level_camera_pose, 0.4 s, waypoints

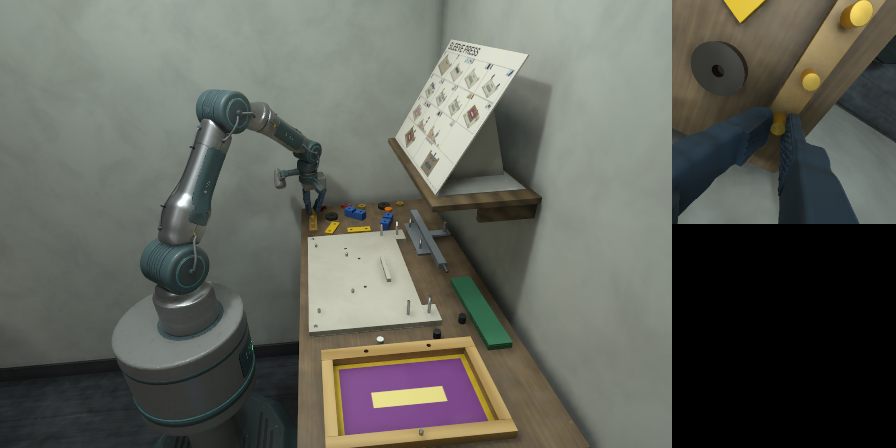R -132 660 1327, -5 99 13, -95 0 -32, 13. Base. Camera 1491, -3 48 88, 100 6 0
R467665582495599513405500468013 B500500500

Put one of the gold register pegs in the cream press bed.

R467661581495599513405500469010
